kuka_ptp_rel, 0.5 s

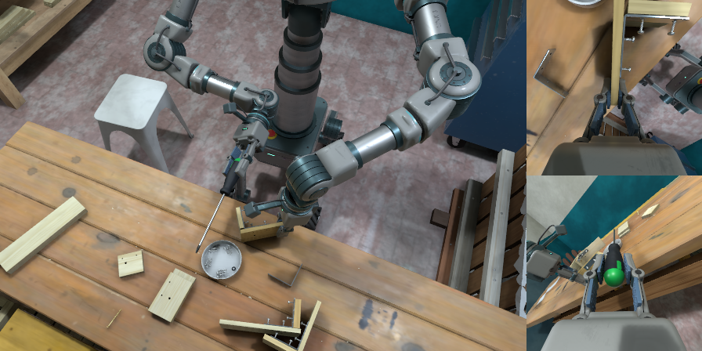R joints 49 21 -88 105 -47 -86 -50, 536 -16 811, 100 -2 -1, -2 -80 -60, 30. L joints 90 27 -97 72 -90 69 -14, 625 134 777, 9 -14 -99, -85 -53 0, 8. Torso joints 272. Base. Camera 962 191 1574, -49 -16 -86, -33 94 2

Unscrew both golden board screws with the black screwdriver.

R: PTP_REL {A1 -11.58, A2 8.69, A3 7.52, A4 11.09, A5 -7.14, A6 13.12, A7 51.88}
R: GRIP(0.0)
L: PTP_REL {A1 -0.06, A2 -0.05, A3 0.00, A4 -0.12, A5 0.02, A6 -0.02, A7 -0.07}
L: GRIP(0.0)
